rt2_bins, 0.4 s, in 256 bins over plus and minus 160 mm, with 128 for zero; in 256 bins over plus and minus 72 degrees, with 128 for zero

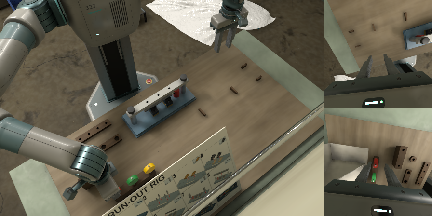R 694 -247 117, 0 0 -100, -99 -15 0, 50. L 393 369 176, 0 0 -100, 0 -100 0, 43. Base. Camera 959 -162 977, -46 20 -87, 45 89 -4

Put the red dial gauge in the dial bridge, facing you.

0 132 129 102 128 128 128 154 128 128 128 128 128 128 168 128 128 128
